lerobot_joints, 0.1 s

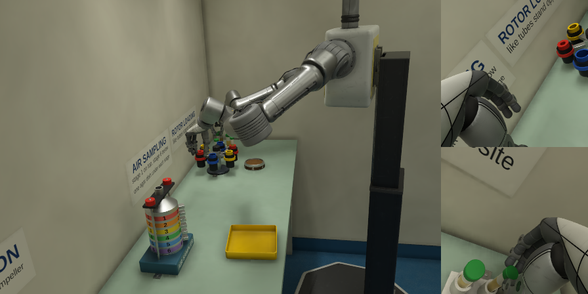R joints 49 37 -63 65 35 -46 55, 800 -283 945, 0 0 -100, 100 -6 0, 15, tips 16 35 134, 26 67 135, 7 67 134, -11 44 70. L joints 32 64 -52 120 34 -58 51, 600 277 1052, 0 0 -100, -96 28 0, 49, tips 13 -18 134, 25 -83 135, 7 -84 136, -11 -43 71. Torso joints 925. Base. Camera -153 1537 1589, 43 -84 -33, -90 -44 -8
{"right_j1.pos": 49.1, "right_j2.pos": 37.4, "right_j3.pos": -62.5, "right_j4.pos": 64.9, "right_j5.pos": 34.7, "right_j6.pos": -46.0, "right_j7.pos": 54.6, "right_grip.pos": 15, "right_thumb_x.pos": 16.1, "right_thumb_y.pos": 35.2, "right_thumb_z.pos": 133.6, "right_index_x.pos": 25.8, "right_index_y.pos": 67.1, "right_index_z.pos": 135.1, "right_middle_x.pos": 7.0, "right_middle_y.pos": 66.7, "right_middle_z.pos": 134.3, "right_ring_x.pos": -11.0, "right_ring_y.pos": 43.9, "right_ring_z.pos": 69.8, "left_j1.pos": 31.7, "left_j2.pos": 63.9, "left_j3.pos": -52.1, "left_j4.pos": 120.0, "left_j5.pos": 34.4, "left_j6.pos": -57.5, "left_j7.pos": 51.2, "left_grip.pos": 48, "left_thumb_x.pos": 13.2, "left_thumb_y.pos": -18.1, "left_thumb_z.pos": 134.4, "left_index_x.pos": 25.2, "left_index_y.pos": -83.4, "left_index_z.pos": 135.5, "left_middle_x.pos": 6.7, "left_middle_y.pos": -83.9, "left_middle_z.pos": 135.6, "left_ring_x.pos": -10.6, "left_ring_y.pos": -43.3, "left_ring_z.pos": 71.1, "t1.pos": 925.3, "forward.pos": 0.0, "left.pos": 0.0, "turn_left.pos": 0.0}

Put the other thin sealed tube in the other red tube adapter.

{"right_j1.pos": 49.1, "right_j2.pos": 37.4, "right_j3.pos": -62.5, "right_j4.pos": 65.0, "right_j5.pos": 34.7, "right_j6.pos": -46.0, "right_j7.pos": 54.6, "right_grip.pos": 0, "right_thumb_x.pos": 16.8, "right_thumb_y.pos": 51.0, "right_thumb_z.pos": 128.3, "right_index_x.pos": 24.0, "right_index_y.pos": 59.2, "right_index_z.pos": 132.5, "right_middle_x.pos": 6.0, "right_middle_y.pos": 60.5, "right_middle_z.pos": 131.9, "right_ring_x.pos": -11.0, "right_ring_y.pos": 43.9, "right_ring_z.pos": 66.8, "left_j1.pos": 31.7, "left_j2.pos": 63.9, "left_j3.pos": -52.1, "left_j4.pos": 120.0, "left_j5.pos": 34.5, "left_j6.pos": -57.5, "left_j7.pos": 51.2, "left_grip.pos": 47, "left_thumb_x.pos": 13.4, "left_thumb_y.pos": -18.2, "left_thumb_z.pos": 134.4, "left_index_x.pos": 25.2, "left_index_y.pos": -83.6, "left_index_z.pos": 135.5, "left_middle_x.pos": 6.6, "left_middle_y.pos": -83.9, "left_middle_z.pos": 135.6, "left_ring_x.pos": -10.6, "left_ring_y.pos": -43.0, "left_ring_z.pos": 71.1, "t1.pos": 925.3, "forward.pos": 0.0, "left.pos": 0.0, "turn_left.pos": 0.0}
